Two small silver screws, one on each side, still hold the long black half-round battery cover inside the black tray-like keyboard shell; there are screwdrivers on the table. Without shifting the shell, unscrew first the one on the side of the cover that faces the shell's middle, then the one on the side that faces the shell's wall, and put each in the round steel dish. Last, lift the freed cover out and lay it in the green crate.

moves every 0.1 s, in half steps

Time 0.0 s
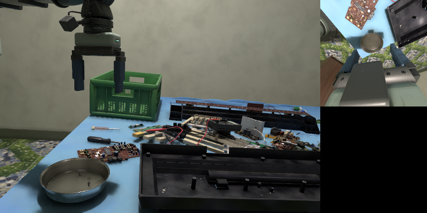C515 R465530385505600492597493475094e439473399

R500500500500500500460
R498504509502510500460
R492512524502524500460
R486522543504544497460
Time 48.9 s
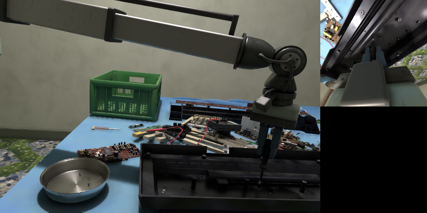C515 R570561379501600501588500453018e546500385

R502508500500382500500
R502508500500382500500
R502508502500382500500
R502508502498382500500
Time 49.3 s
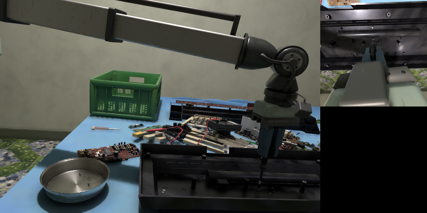C515 R571561379500600501595500533018e547500385

R502508502500384500500
R502508502500386500500
R502508502500420500500
R500508502500462500500
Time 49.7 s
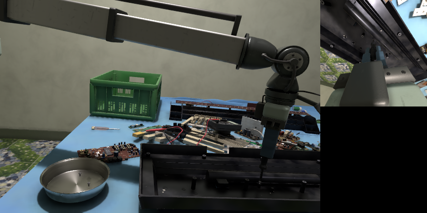C515 R571561380499600500550500587018e547500386

hold
hold
R500500500
R500492500500506500500
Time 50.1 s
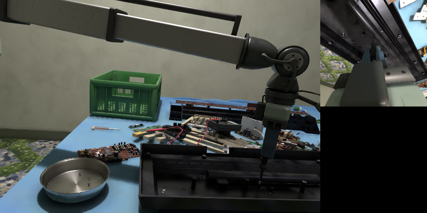C515 R571561380499600500547500589018e547500386

R500490500500544500500
R498494498500586500500
R498500498500608500500
R498500498500614500500
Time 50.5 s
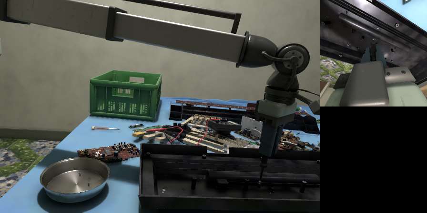C515 R571560379500600501584500555018e547499385

R498498498500612500500
R498498498500612500500
R498500500500614500500
R498500500500614500500
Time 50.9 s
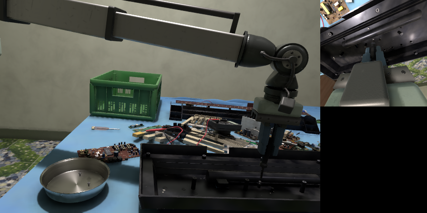C515 R570560379500600501597500478018e546499385

R496500501500612500500
R496498503500614500500
R498500502500612500500
R500500502500614500500
